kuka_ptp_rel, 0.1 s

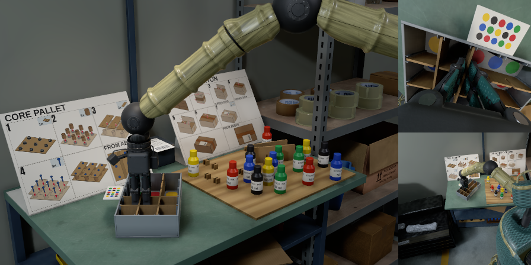R joints 112 -11 6 61 -2 -50 -7, 936 -27 60, 0 0 -100, 35 -94 0, 11. Torso joints 731. Base. Camera 368 1042 670, 33 -88 -33, -94 -35 0

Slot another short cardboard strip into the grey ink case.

PTP_REL {A1 0.07, A2 -0.01, A3 0.01, A4 0.12, A5 0.00, A6 0.07, A7 0.01}
GRIP(14.0)
